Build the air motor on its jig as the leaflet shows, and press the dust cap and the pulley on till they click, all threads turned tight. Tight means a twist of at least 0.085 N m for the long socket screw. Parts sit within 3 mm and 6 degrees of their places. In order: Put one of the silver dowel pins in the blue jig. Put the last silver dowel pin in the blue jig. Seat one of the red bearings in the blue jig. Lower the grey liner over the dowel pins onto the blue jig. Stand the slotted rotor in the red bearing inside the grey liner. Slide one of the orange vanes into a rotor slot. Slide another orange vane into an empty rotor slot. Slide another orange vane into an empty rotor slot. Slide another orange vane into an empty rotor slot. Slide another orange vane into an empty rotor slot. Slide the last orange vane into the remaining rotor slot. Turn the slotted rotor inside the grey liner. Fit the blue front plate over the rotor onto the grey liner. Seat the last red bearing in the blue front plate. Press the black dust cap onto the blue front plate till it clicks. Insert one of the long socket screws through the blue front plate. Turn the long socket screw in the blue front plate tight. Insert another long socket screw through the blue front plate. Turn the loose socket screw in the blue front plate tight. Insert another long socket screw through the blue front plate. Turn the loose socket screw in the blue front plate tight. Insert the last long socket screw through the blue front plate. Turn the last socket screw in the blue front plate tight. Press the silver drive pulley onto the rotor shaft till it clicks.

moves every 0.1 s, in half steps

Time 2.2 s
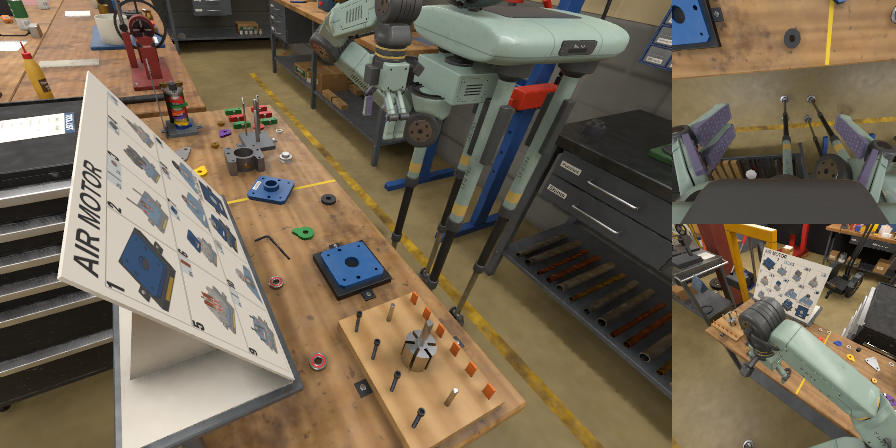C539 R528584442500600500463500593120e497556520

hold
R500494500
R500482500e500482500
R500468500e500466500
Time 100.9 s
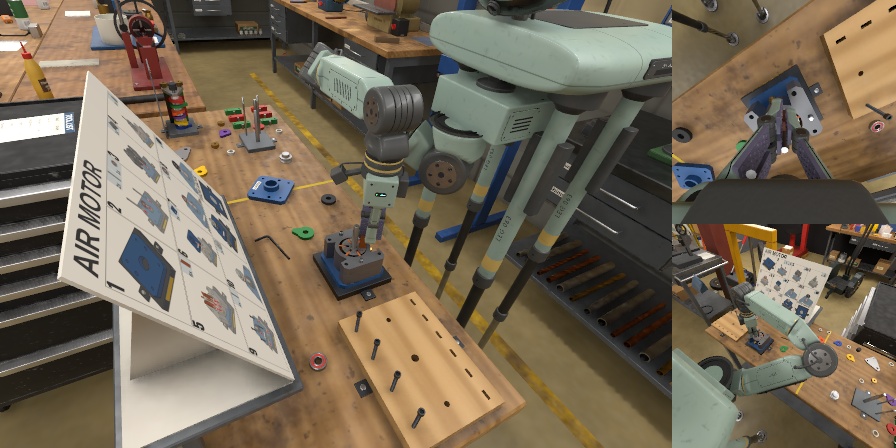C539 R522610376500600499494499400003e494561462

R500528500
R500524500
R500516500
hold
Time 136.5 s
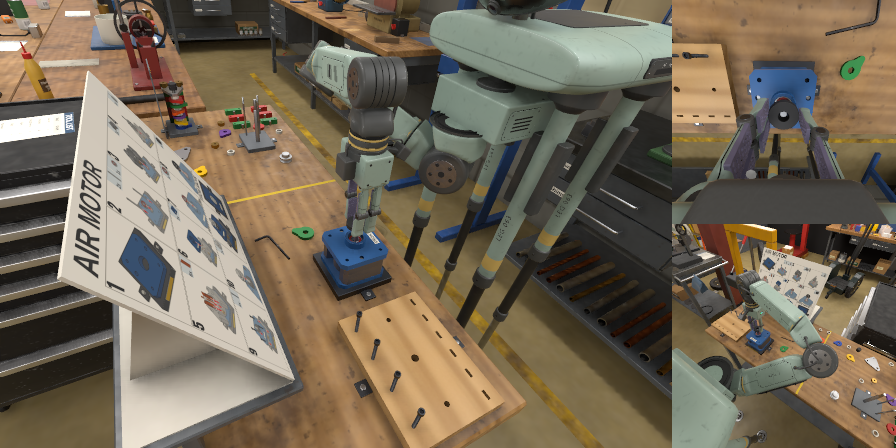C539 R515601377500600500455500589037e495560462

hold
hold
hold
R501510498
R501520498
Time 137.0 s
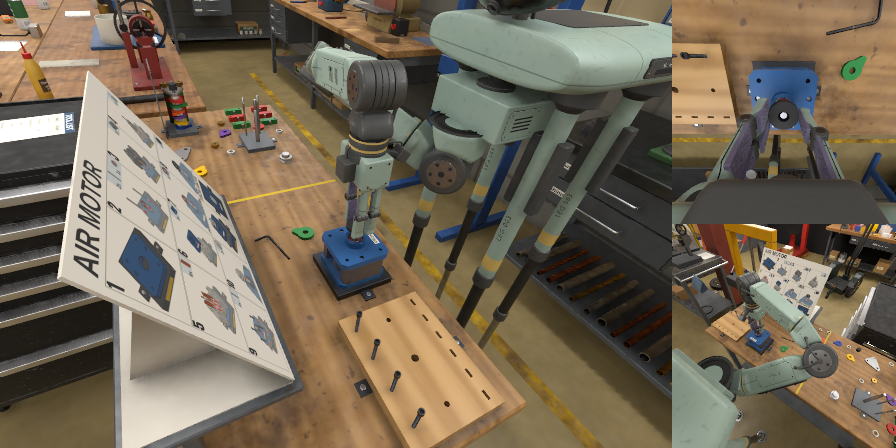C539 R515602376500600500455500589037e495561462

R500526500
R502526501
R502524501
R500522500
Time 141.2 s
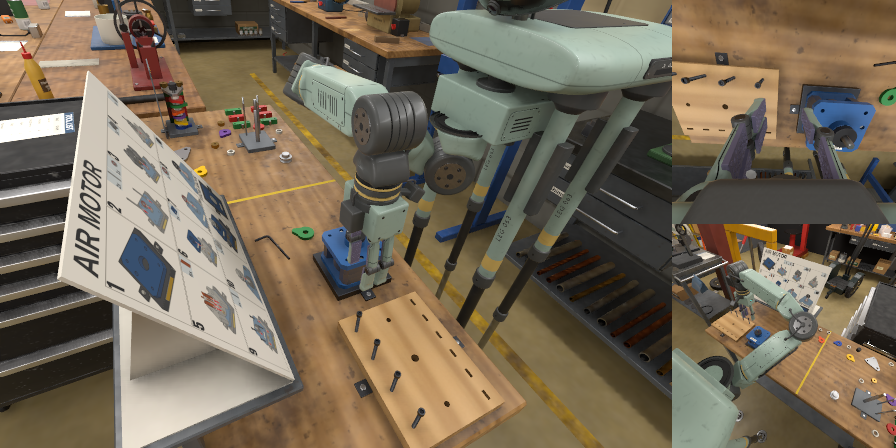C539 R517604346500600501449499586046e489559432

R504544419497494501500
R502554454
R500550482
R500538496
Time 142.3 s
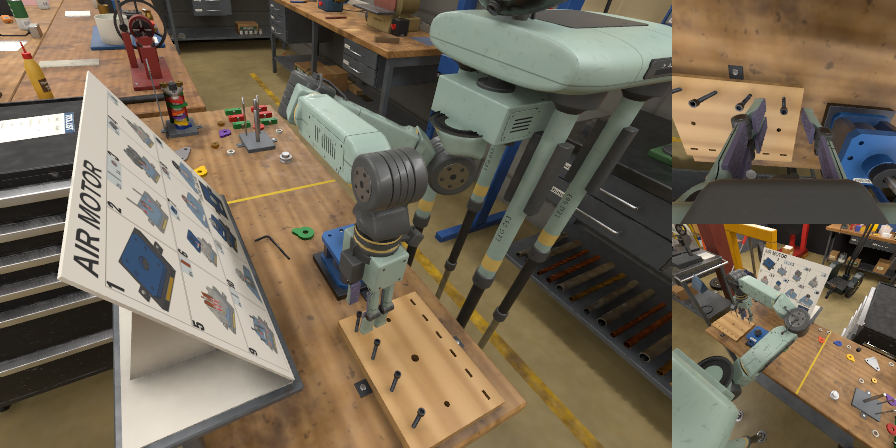C539 R517615337500600500447500585046e487564422

hold
R500500500500500500461
hold
hold
hold
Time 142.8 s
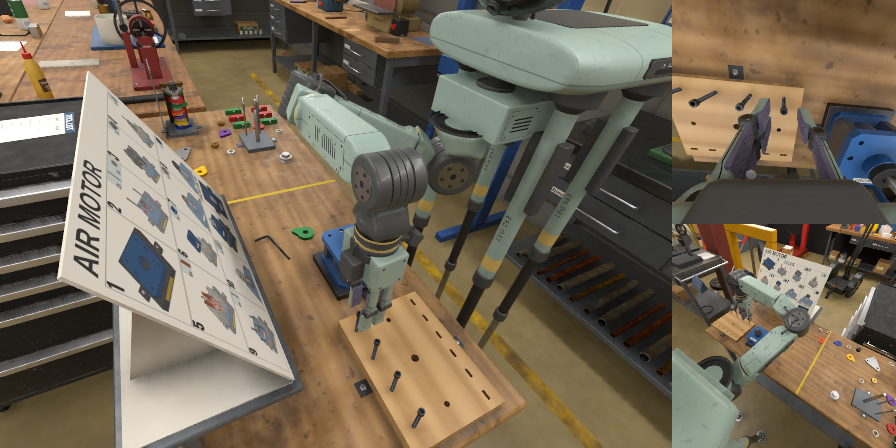C539 R517615337500600500447500585030e487564422

hold
hold
hold
hold
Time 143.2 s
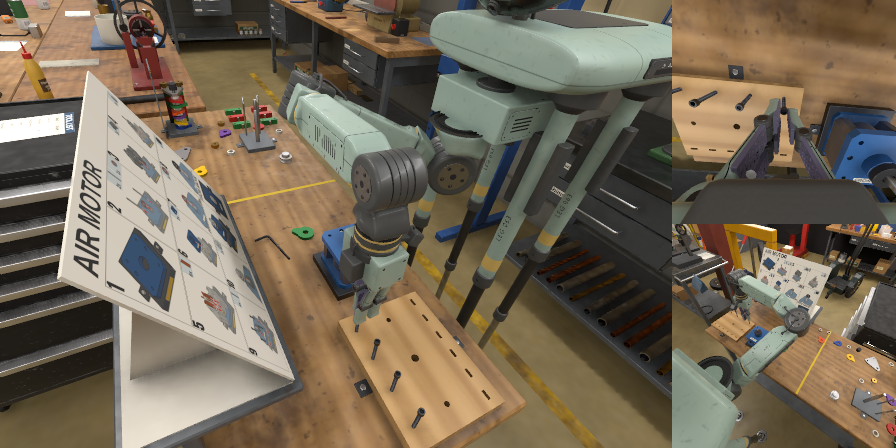C539 R517615337500600500447500585008e487564422

hold
R500500500500500500497
R500494500
R500482500
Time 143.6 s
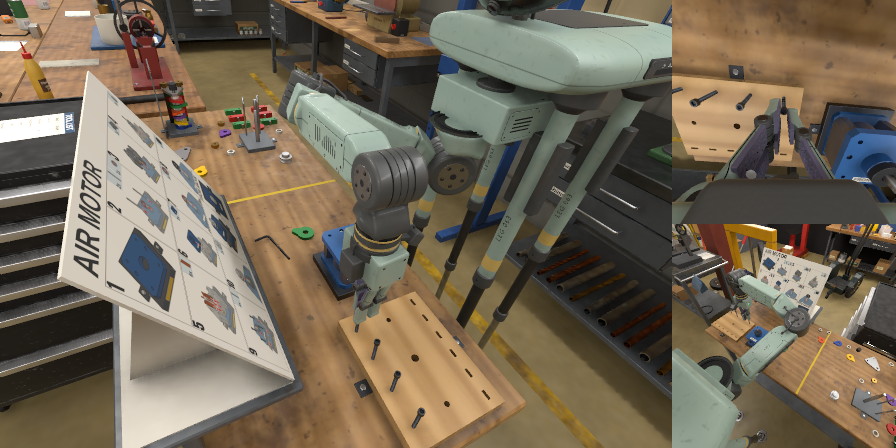C539 R517615337500600500447500585008e487564422

R500466500500498500500
R498450504500496500500
R496440520500482500500
R489434546502458501500
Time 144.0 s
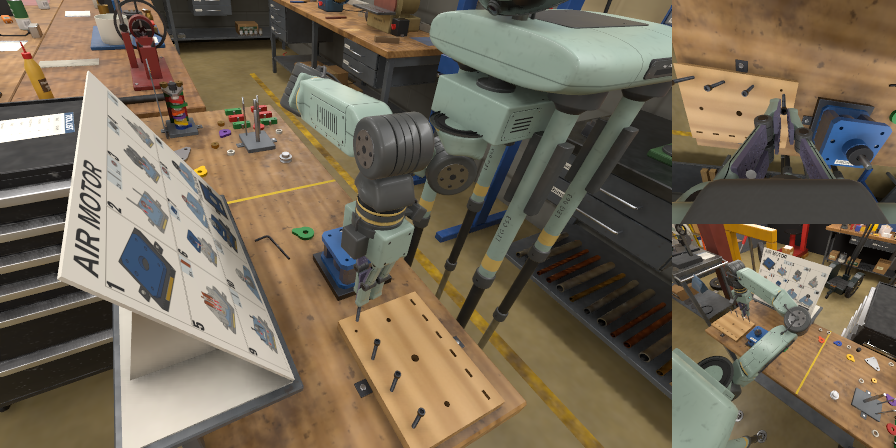C539 R516604340500600500439500579008e488561423

R484436569502436501500
R482440581500424500500
R480444585500422500500e493518560
R481450583502424501500e503500567
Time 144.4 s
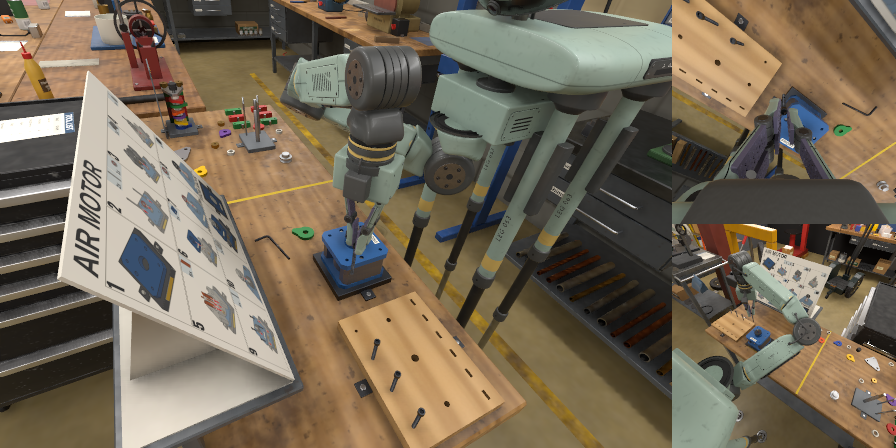C539 R513592354500600499410500544008e487564434

R485472567503436499500e505500555
R491508543503460499500
R494530520503480499500
R497530505
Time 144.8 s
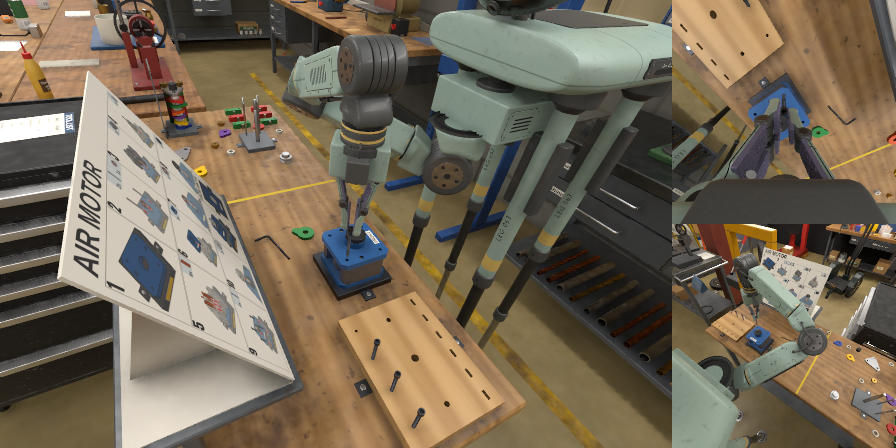C539 R511592364500600500401500513008e486567443

R502516501
R500506500
R500502500
hold
hold
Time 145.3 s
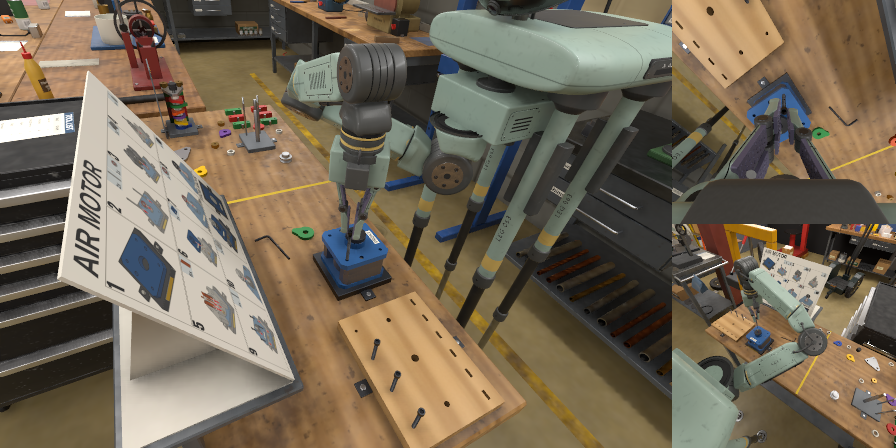C539 R511594364500600500401500513008e486568443

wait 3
R501506503501500503500
R502512505503500504500
R502518505e503496511
R501520503e506492514
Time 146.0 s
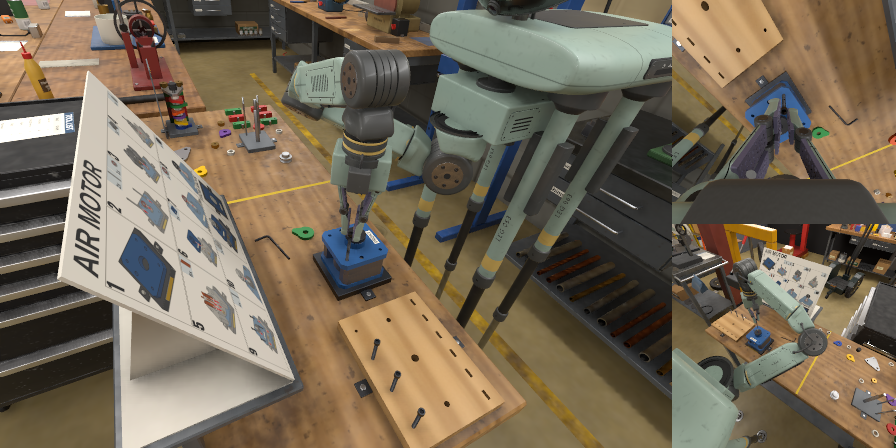C539 R511596365498600501401498513008e486568444

R501520503e508488515
R500516500e507488513
R500510500e504492509
hold
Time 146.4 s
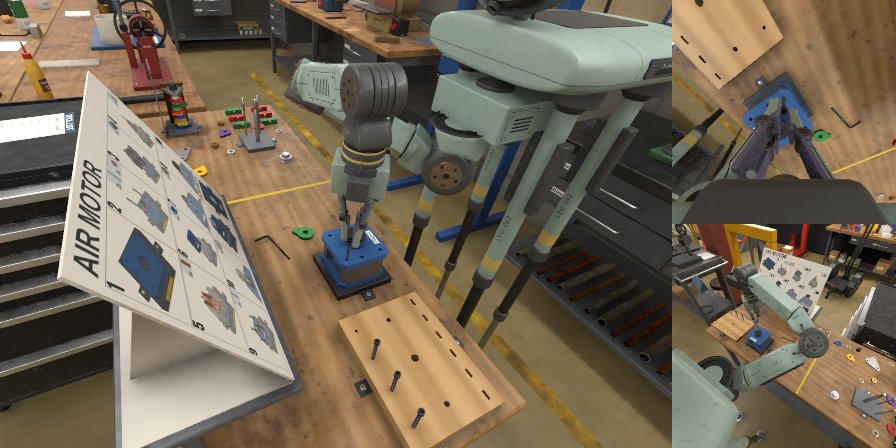C539 R511600365499600502401498513008e488566447

hold
hold
R500510500
R500520500
R499534502
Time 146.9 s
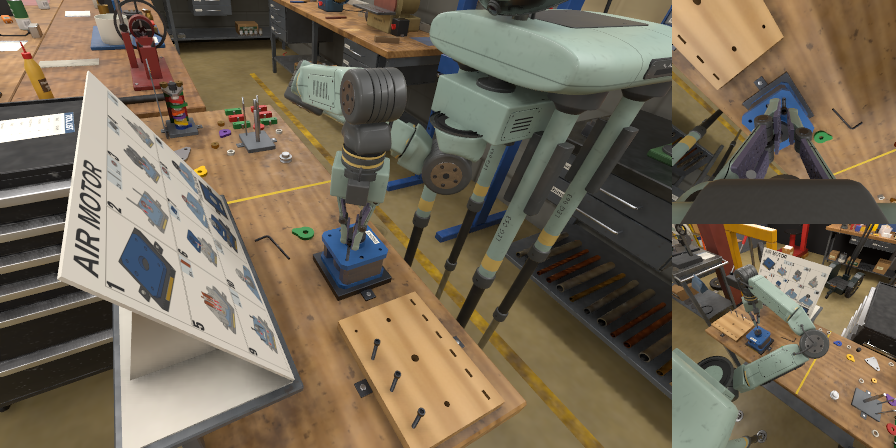C539 R511602365498600502401498513008e487567447

R499540502
R500538500
R500528500
R500520500
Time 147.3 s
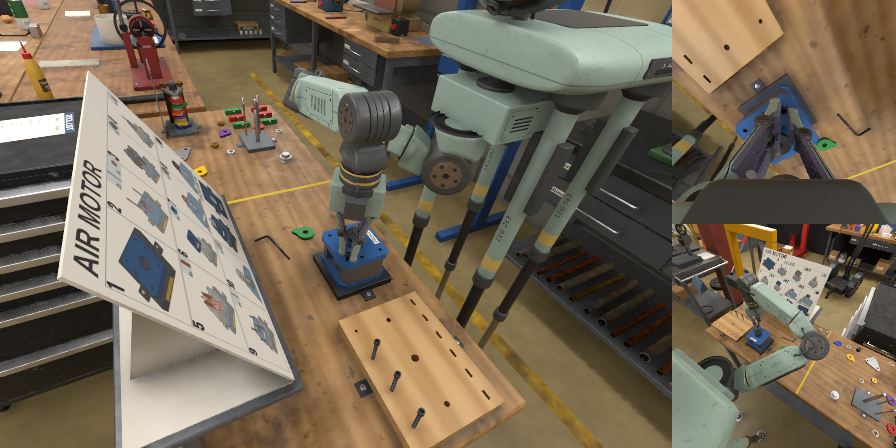C539 R511609365499600502401498513008e486571448

R500514500
R500508500
hold
hold
R500504500498506499500
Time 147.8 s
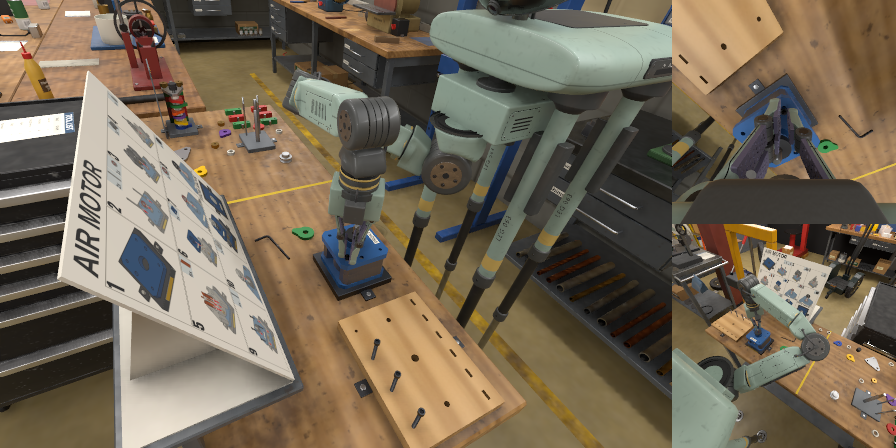C539 R511611365498600501401498513008e486572448

R500504500496520498500
R503504499496556498500e512476515
R504504497499592497500
R504504497501610498500
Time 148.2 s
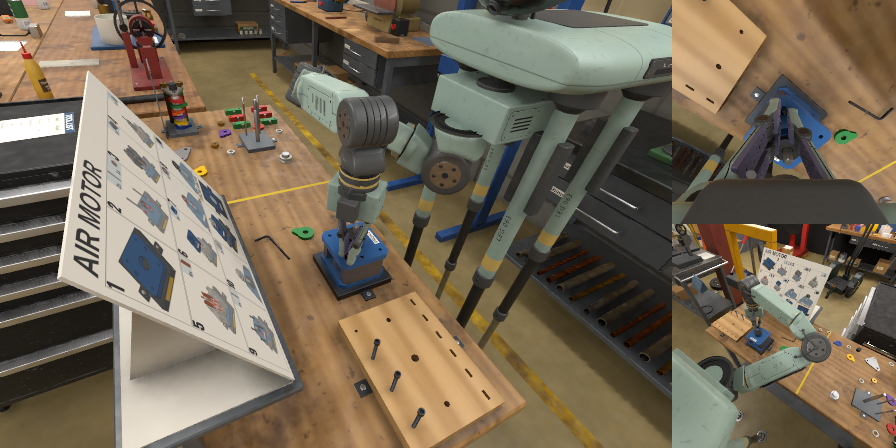C539 R512611365500600500412500548008e488567451

R505504496500616500500e515468506
R503504495500618500500e505488498
R503504495500618500500e500498496
R501504494500614500500e498500495
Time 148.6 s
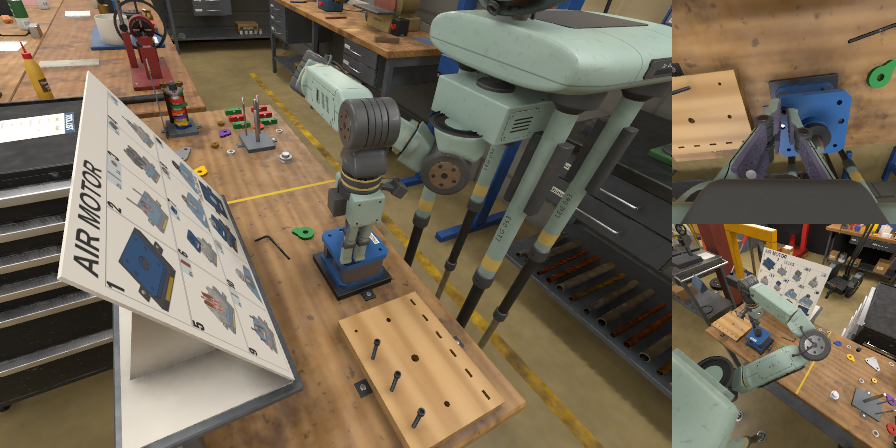C539 R512611364500600500476500597008e490562451

R501504494500616500500e493508492
R499504493498616499500e498502495
R497504492498616499500e499500497
R497504494498618499500e497506496
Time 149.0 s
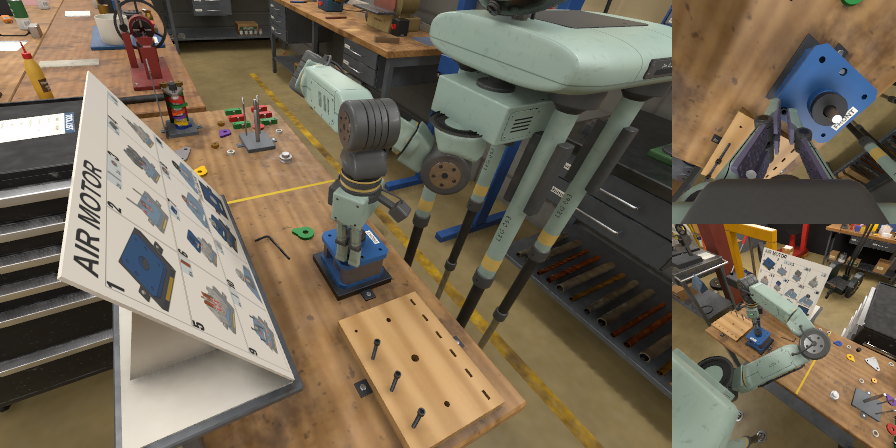C539 R512611363500600500555500583008e490562450

R497504494500616500500e497502496
R496504495500618500500e501498498
R496504495498616499500e500502500
R495504497498614499500e499504502
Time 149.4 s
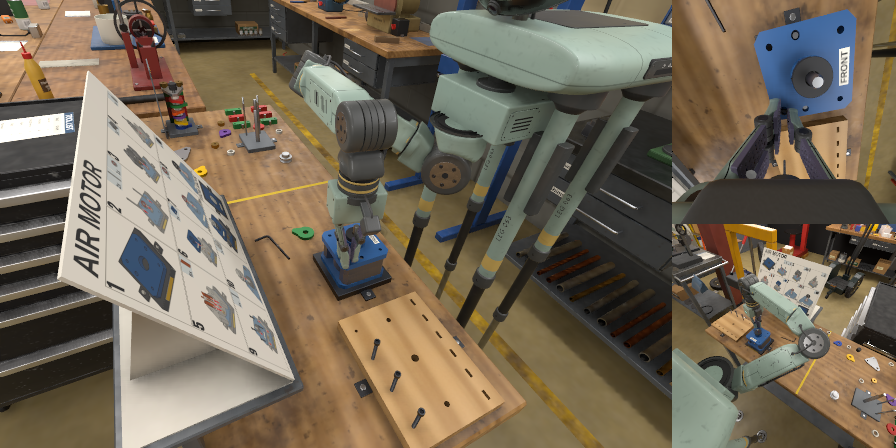C539 R511611363500600500599500516008e490563450

R495504497500616500500e499502502
R494504499499618502500e499504502
R494504499499618502500e503496506
R495504502500616500500e501500507
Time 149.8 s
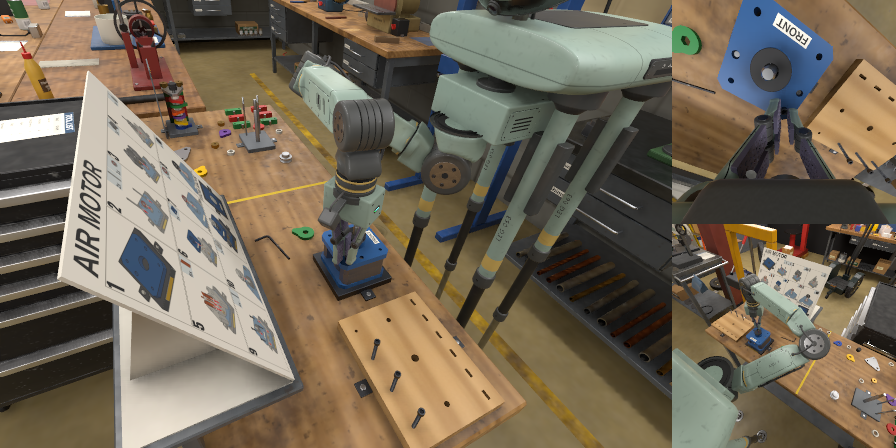C539 R510611363500600500579500438008e490562450

R495504502500618500500e497508505
R496504503499616502500e501502507
R496504503499616502500e501502507
R498504504500616500500e503496508
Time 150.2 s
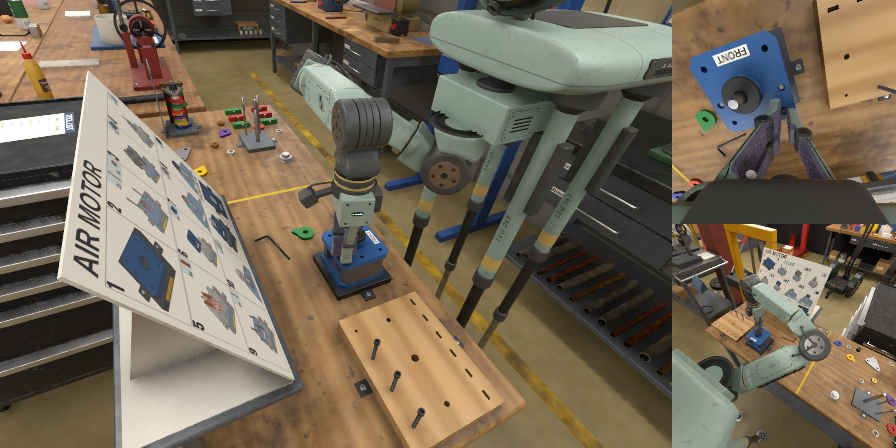C539 R510611364500600500507500400008e490563451

R498504504500616500500e503496506
R500504504500616500500e509486509
R501504503500608500500e506492505
R501504503500572500500
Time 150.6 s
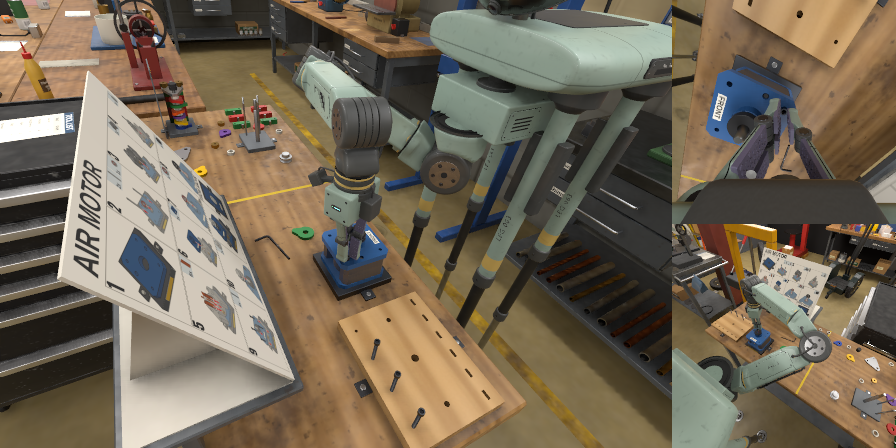C539 R510611365500600500433500426008e491561453

R500504500500530500500e500502500
hold
R498504499
R498504499502500501506
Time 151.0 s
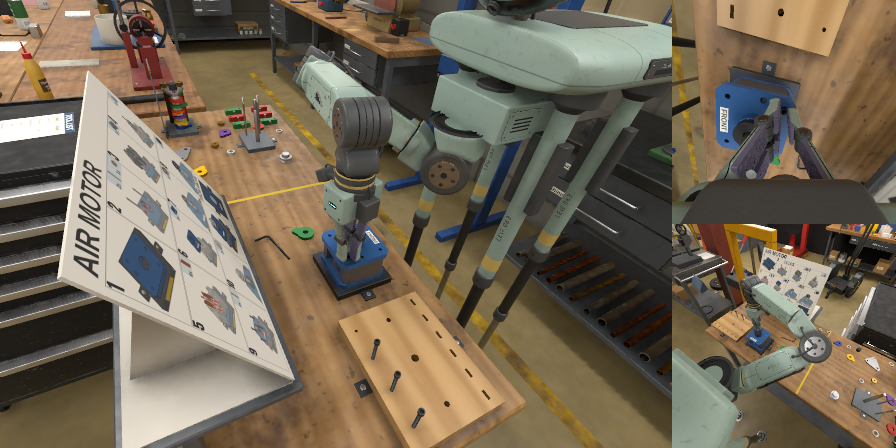C539 R510611365500600500424500435008e491561453

hold
R498502499500492500500
R501504498500450500500
R502504496500406500500
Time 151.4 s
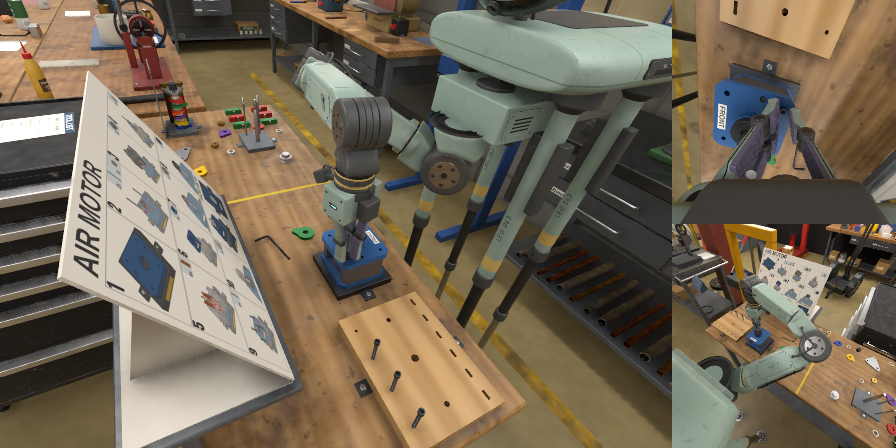C539 R510611365500600500433500426014e490563452

R504502493500384500500e468562474
R503500495500380500500e479542480
R504500497500380500500e490520488
R504500500499378502500e499500497
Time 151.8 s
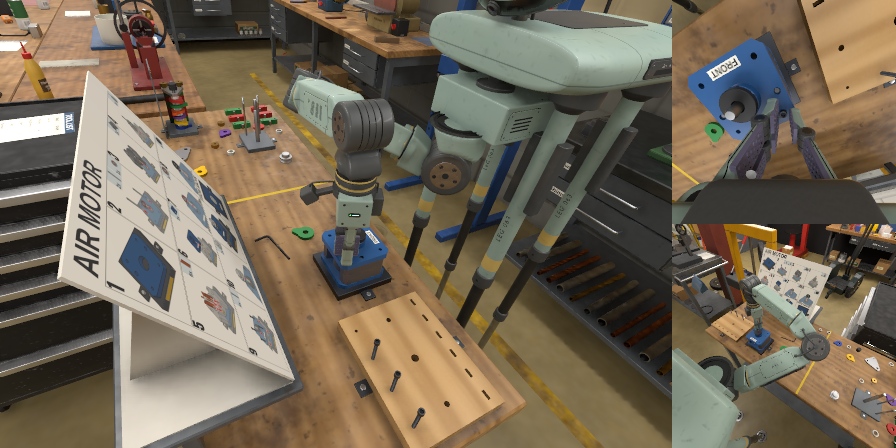C539 R510611364500600500501500400014e486571448

R503500499500380500500e504490502
R500500500500378500500e499502497
R499500502500378500500e498506499
R500500500500380500500e501498503
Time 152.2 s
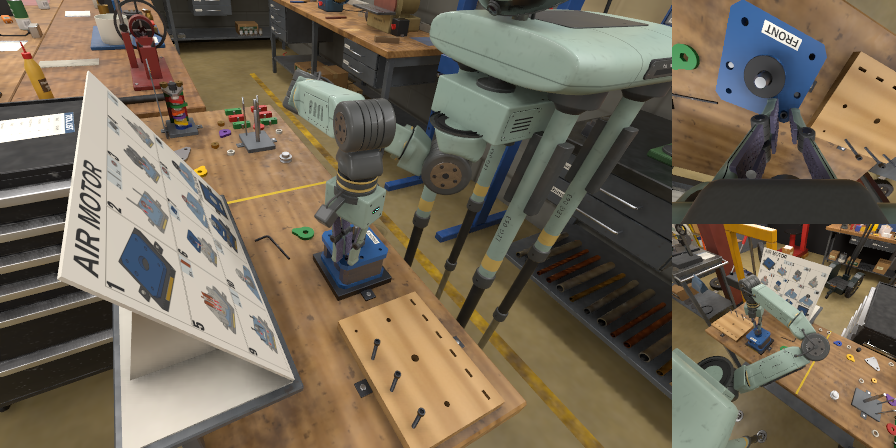C539 R511611364500600500584500446014e486572448

R500500500500380500500e500498500
R500500500500376500500e501498498
R500502500500380500500e500500500
R500500500500380500500e498504499
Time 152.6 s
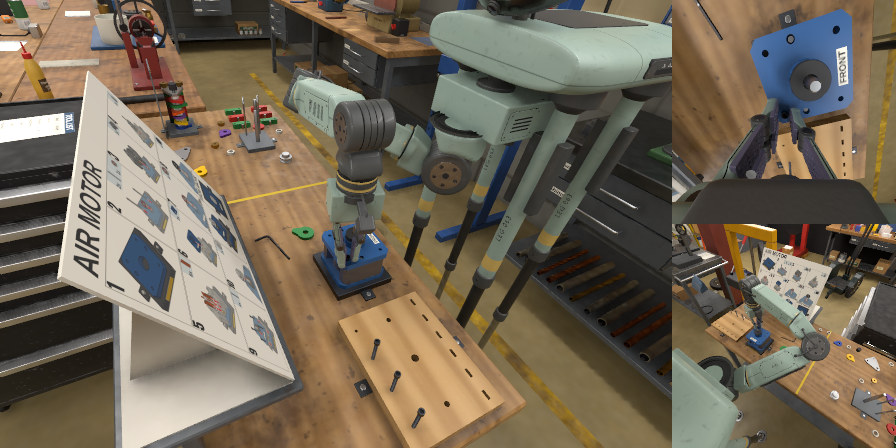C539 R511611364500600500596500529014e486571448

R503500499500378500500e500500500
R503500499500378500500e503494499
R504500500500380500500e498504495
R504500500500378500500e499500497
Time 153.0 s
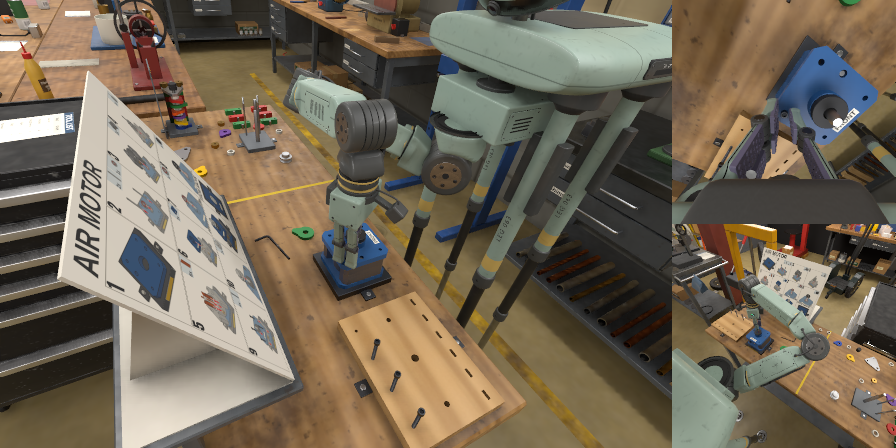C539 R511611364500600500539500592014e486571448

R505500503500378500500e502496501
R504500505500386500500e501498503
R503500504500430500500
R500500500500472500500
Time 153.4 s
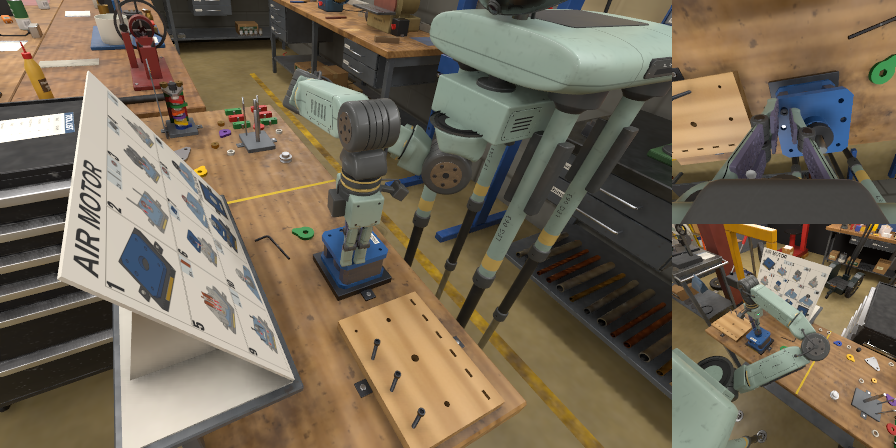C539 R512611365500600500467500594014e486572448

R500500500
R500500500500500500500
R500500500500502500493
R500500500500506500500
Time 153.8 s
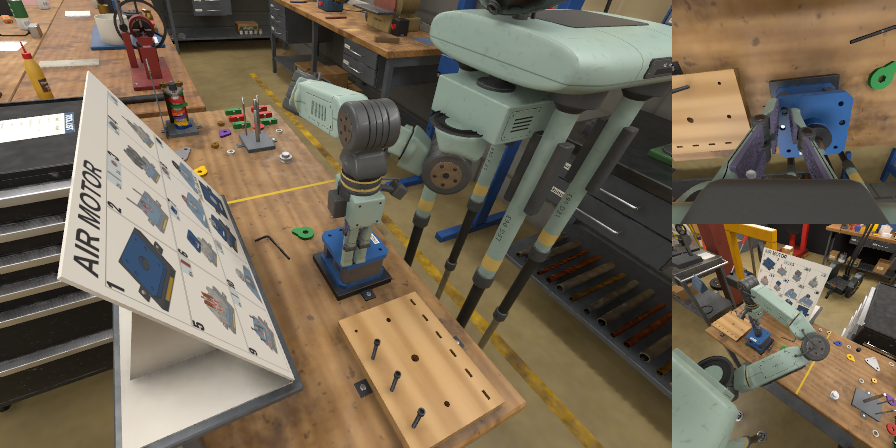C539 R512611365500600500465500594013e486572448

R501500498500520500500
R502500496500558500500
R501500494500596500500e525444513
R499500493500614500496e524450510
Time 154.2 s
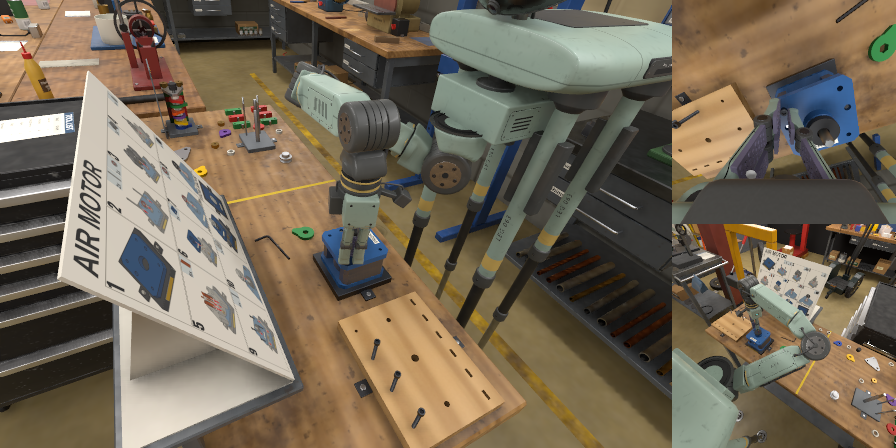C539 R512611364500600500503500600009e488566450

R499500493500620500500e514470503
R497500494500618500500e502494496
R497500494500618500500e496504495
R497500494499620502500e499500497
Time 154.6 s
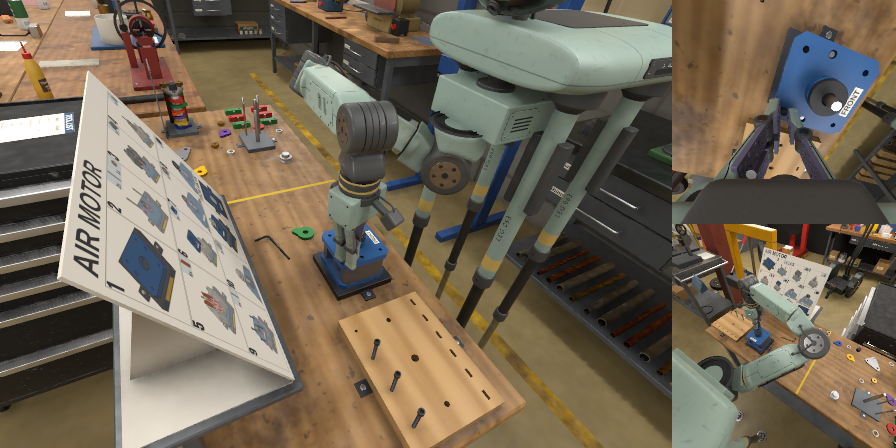C539 R512611363501600501577499563008e490562450

R494500495499620502500e498502499
R493500496499620502500e496508500
R493500496499620502500e497506501
R494500499499620502500e501500503
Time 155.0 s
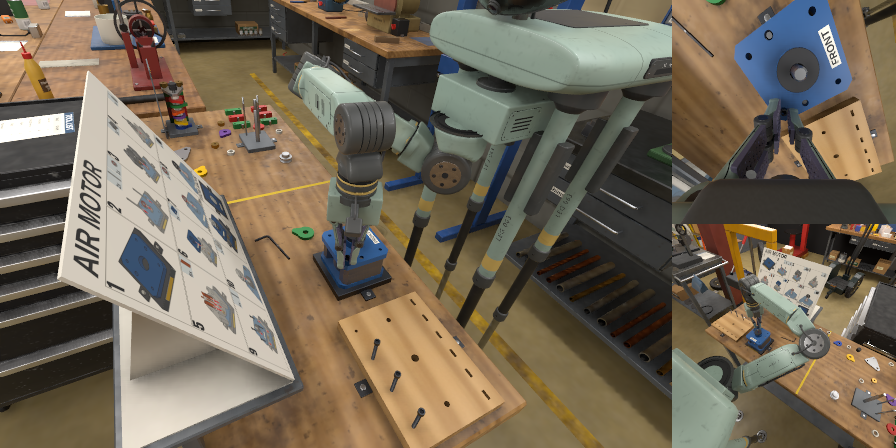C539 R511611363500600501598500482008e489563449

R494500499497620501500e503498506
R495500502499618502500e503496506
R495500502499620502500e502500505
R496500503500618500500e497508505
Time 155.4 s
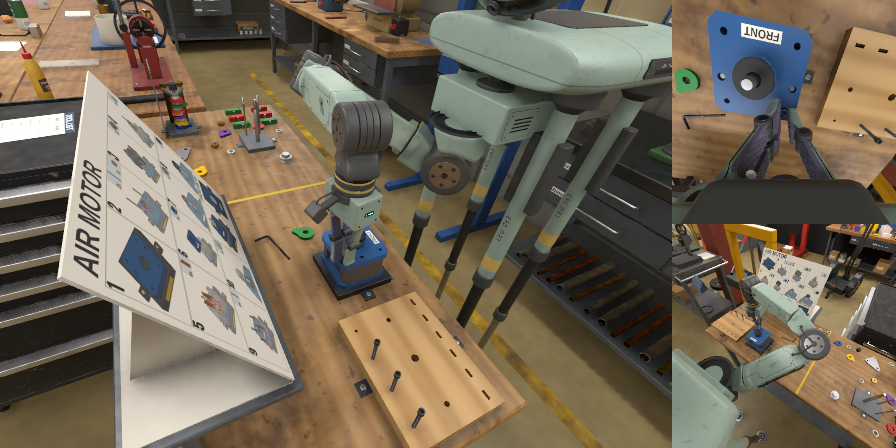C539 R510611363500600500551500414008e490563451

R495500504500622500500e499504506
R498500504499620502500e501500507
R498500504499618502500e503496506
R500500504500620500500e507490508
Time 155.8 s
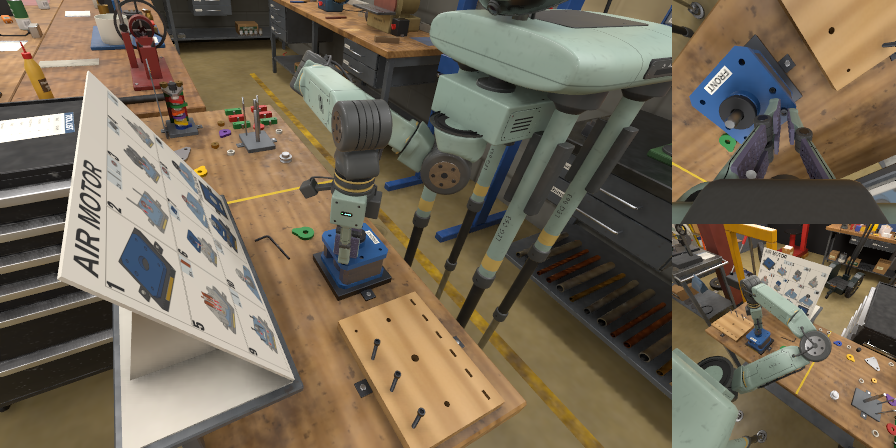C539 R510611365500600500468500405008e490563452

R501500503500612500500
R501500503500574500500
hold
hold
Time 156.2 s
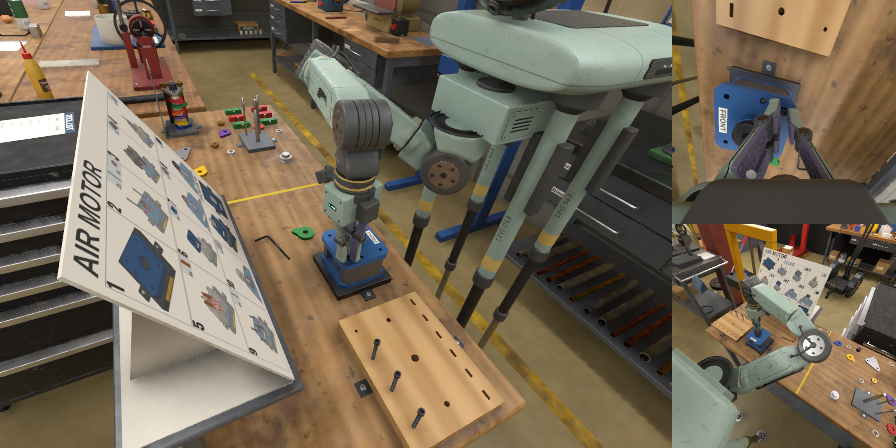C539 R510612365500600500424500435008e493558454

hold
R498498499499500502510
R498498499499492502505
R499498497500452500500e482530491
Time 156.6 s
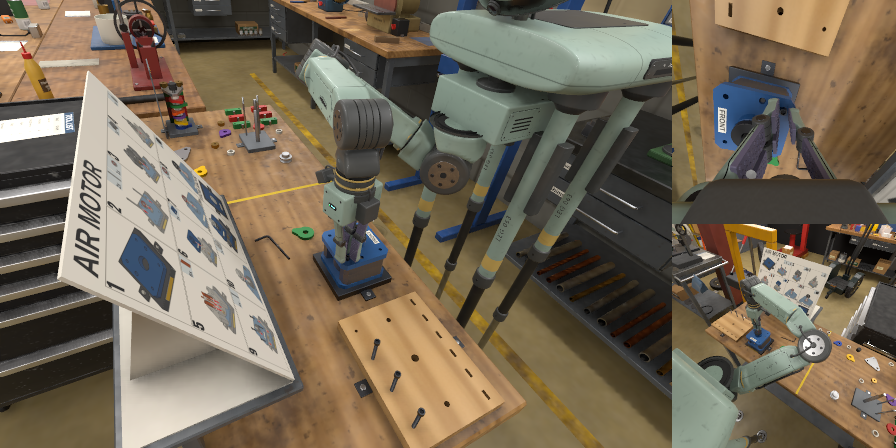C539 R510611365500600500425499434014e493558454

R501500494500408500500
R501502494500382500500
R505502496500376500500e469562473
R505502498502378501500e481538481
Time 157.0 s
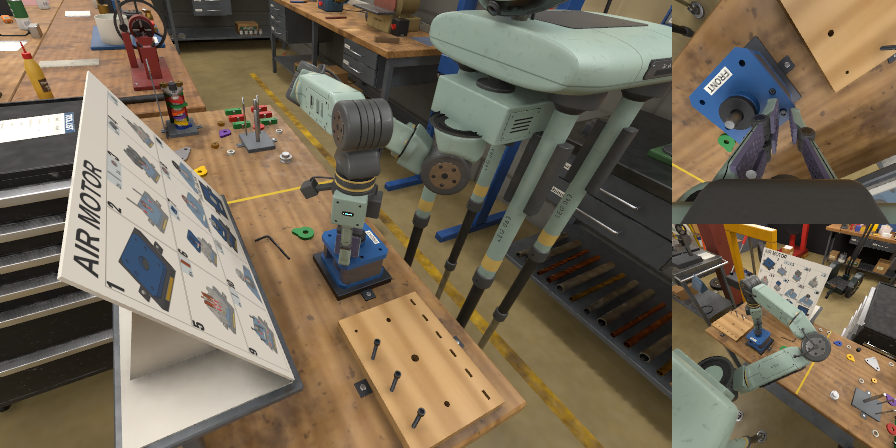C539 R510611364500600499491500400014e487570450

R504500500502380501500e493512492
R502500501500380500500e500500500
R502500501500380500500e503494504
R500500500500380500500e498504499
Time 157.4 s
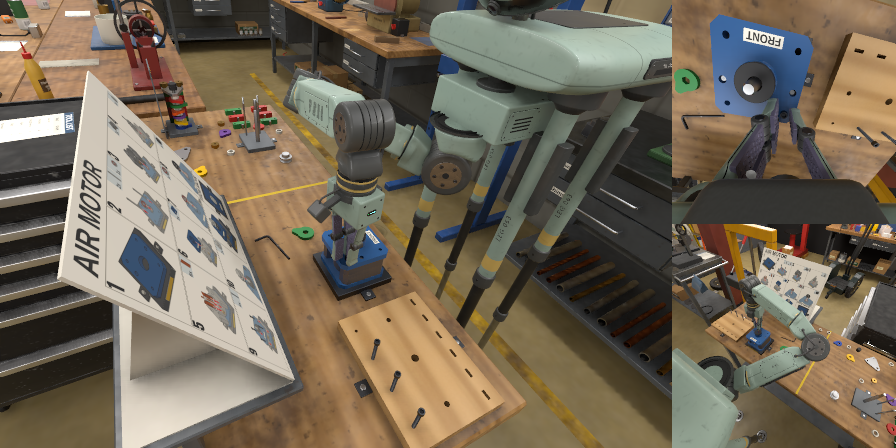C539 R511611364500600500570500429013e486571449

R500500500500378500500e499502497
R500500500500380500500e502496501
R500500500500380500500e502496501
R500500500500380500500e498504499
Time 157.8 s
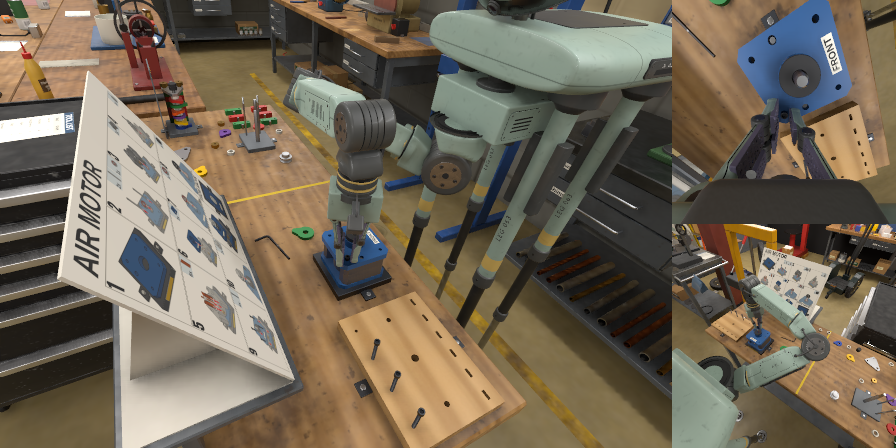C539 R511611364500600500600500507013e486571449

R500500500500378500500e499502497
R501500498500378500500e498502499
R503500499500378500500e501498498
R504500500500376500500e503492499
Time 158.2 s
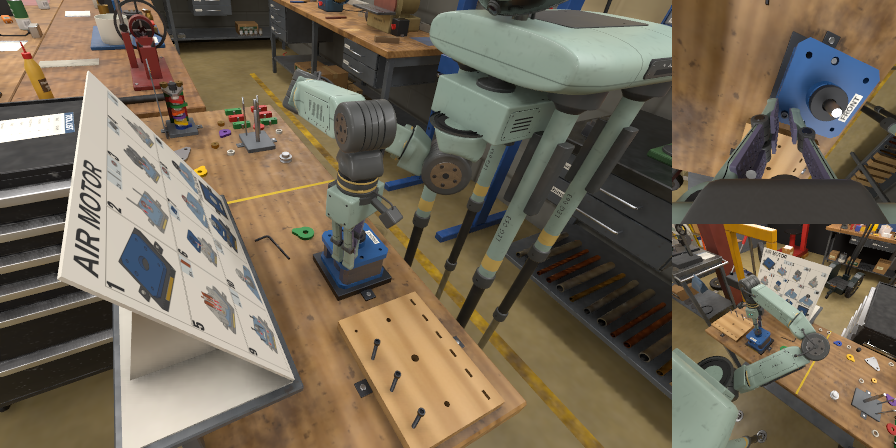C539 R511611364500600500559500581013e486571448

R506500501500376500500e499502497
R505500503500378500500e499502502
R504500505500386500500e500502500
R503498504500430500500
